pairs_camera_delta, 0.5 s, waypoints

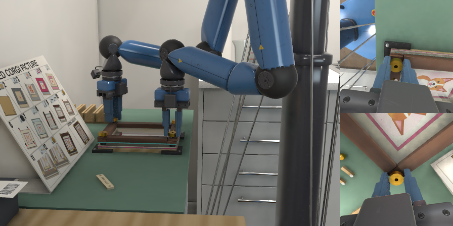R -182 13 1487, 0 97 23, -56 19 -80, 29. L 7 52 1319, 0 97 23, -99 -4 16, 23. Base. Camera 418, 0 -97 -23

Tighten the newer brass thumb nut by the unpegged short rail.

R: position x=+0 y=+0 z=+0 rotation rx=+0.0 ry=+2.0 rz=+0.4 grip=-16 | L: position x=+0 y=+0 z=+0 rotation rx=-0.2 ry=+57.0 rz=+13.6 grip=-10 | base forward=+0 left=+0 turn_left=+0.0
